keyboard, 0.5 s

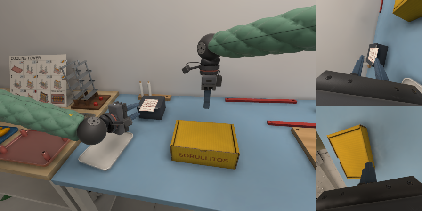R 152 363 532, -5 98 -21, 22 22 95, 0. L -127 380 561, 53 23 81, -7 97 -24, 30. Camera 1310, -5 55 84, 100 9 0

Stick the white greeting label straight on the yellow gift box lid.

R> a7 r10 w17 i12 l2 L> a2 f38 w25 i3 e1 l1
